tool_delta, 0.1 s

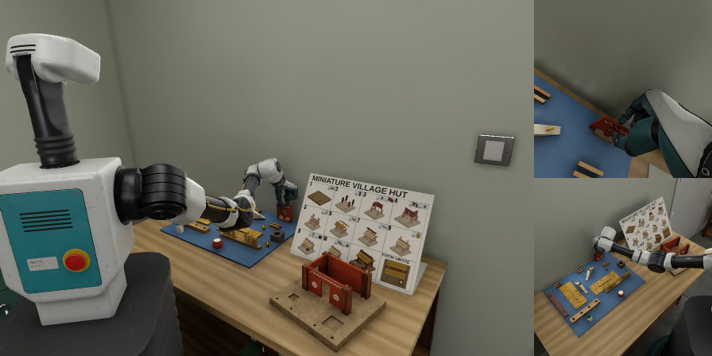R 47 583 1293, 1 100 0, 60 -1 80, 8, tips 15 30 125, 16 64 126, 6 44 74, -10 40 66, -21 39 59. Base. Camera 665, -2 33 94, 100 5 0

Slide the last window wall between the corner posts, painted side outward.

R500500500500500500492t500506500i500495500m500500500r500500500l500500499 B500500500
